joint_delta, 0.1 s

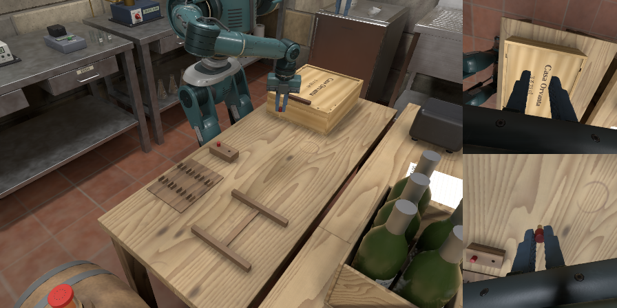R joints 97 39 -110 112 -90 74 131, 408 -143 956, -1 0 -100, 86 51 -1, 13. L joints 107 76 -79 113 -75 113 131, 359 359 1166, -1 0 -100, 100 -1 -1, 26. Torso joints 449. Base. Camera 891 -1002 1537, -49 60 -63, 77 64 0

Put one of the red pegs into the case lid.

R493394533412529516515487 L500500500499500500499500 B500500500
